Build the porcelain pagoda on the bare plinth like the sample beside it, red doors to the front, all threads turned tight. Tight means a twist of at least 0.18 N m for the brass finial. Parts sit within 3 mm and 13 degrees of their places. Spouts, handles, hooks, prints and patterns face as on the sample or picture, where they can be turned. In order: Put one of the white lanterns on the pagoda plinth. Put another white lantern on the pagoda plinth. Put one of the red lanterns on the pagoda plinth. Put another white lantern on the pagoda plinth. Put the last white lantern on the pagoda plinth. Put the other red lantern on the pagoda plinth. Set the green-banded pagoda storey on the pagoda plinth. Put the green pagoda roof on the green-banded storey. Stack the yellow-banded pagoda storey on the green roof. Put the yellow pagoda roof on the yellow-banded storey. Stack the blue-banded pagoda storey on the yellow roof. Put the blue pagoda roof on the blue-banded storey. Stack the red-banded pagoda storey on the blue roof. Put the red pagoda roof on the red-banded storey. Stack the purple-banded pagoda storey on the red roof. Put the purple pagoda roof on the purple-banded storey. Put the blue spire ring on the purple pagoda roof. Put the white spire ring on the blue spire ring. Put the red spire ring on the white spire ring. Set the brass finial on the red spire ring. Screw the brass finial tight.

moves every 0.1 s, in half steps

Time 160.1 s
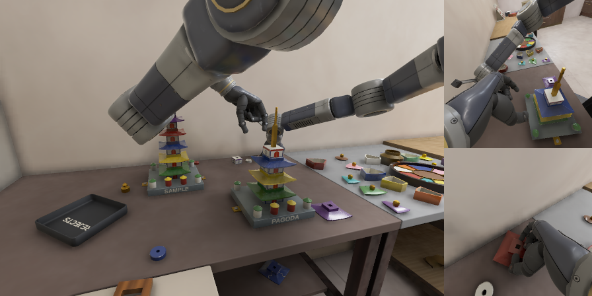C517 R551581486469591529567500574019t517522606i517569607m506544573r490540565l479539559e608508406 L525531408520591463412500453033t515487624i516420625m506457573r490460562l478460557e463513351

Rm500500497r500500497 L464498554500466500500r500500502
Rt501511497i502488496m500500497r500500497l501501497 L466498553502466500500r500500502
Rt501512497m500500497 L464498552502466500500r500500502l501500501
Rm500500497r500500497 L466496553502466500500
Rm500500497r500500497l500500498 L466496555500466500500e495486506
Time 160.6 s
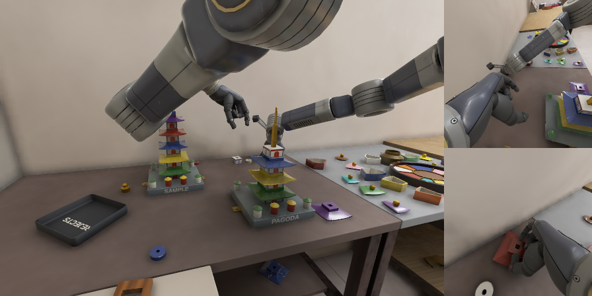C517 R551581486469591529567500574018t517523607i518569608m506544568r490540560l479540554e608508406 L515530426532590472434500425033t515487624i516420625m506457575r490460565l479460559e462512351

L466498555500466502500l500501501e495484506
Rm500500497r500501497l500500498 L466498551502466502500e497488506
L471496545502470500500e499492506
L476496538500474500500e501492508
Rm500501498r499501499l500501499 L483498526500482500500e503494506
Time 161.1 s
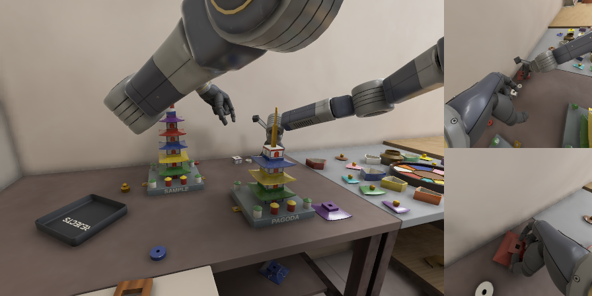C517 R551581486469591528567500574018t517523607i518569608m506544565r490541557l479540552e608509406 L506530439538590482457500409033t515487624i516420625m506457575r490460566l479461560e461508353

L492498515502490500500e502496504
L497500506502494500500
Rt501511496r500501499l500501499
hold
hold
